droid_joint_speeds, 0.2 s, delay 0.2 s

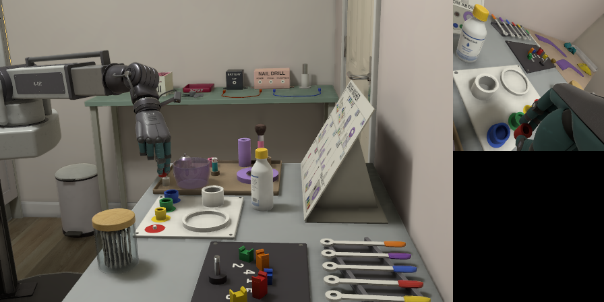R joints 46 94 116 -21 -64 37, 493 -535 97, -1 1 -100, 19 -98 -1, 13, tips 15 33 121, 24 61 123, 6 61 123, -8 28 65, -17 31 57. Torso joints 595. Base. Camera 495 -1719 466, 13 95 -28, 99 -14 -4

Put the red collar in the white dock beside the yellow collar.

[0.29, -0.06, 0.147, 0.31, 0.22, -0.59, 1.00, 0.000, 0.000, 0.000, 0.000, 0.000, 0.000, 0.000, 0.000, 0.000, 0.000, 0.000, 0.000, 0.000, 0.000, 0.000, 0.000, 0.000, 0.000, 0.00]
